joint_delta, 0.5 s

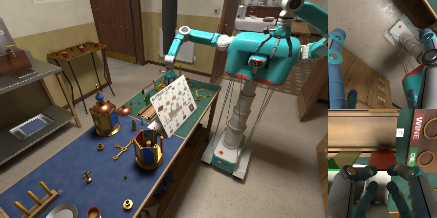R joints 39 98 -64 98 -83 62 54, 351 -572 959, 0 0 -100, -72 69 0, 24, tips 0 -19 123, 19 0 123, 0 19 123, -18 0 123. L joints 114 35 -59 75 -67 115 -17, 414 67 1359, 0 0 -100, 0 -100 0, 126, tips 0 73 123, 73 0 123, 0 -73 123, -73 0 123. Torso joints 544. Base. Camera 1430 54 1645, -68 -43 -60, -53 85 -1

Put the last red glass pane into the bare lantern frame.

R489491496496492481502501t500500500i501500500m500500500r499500500 L500500500500500500500500 B500500500
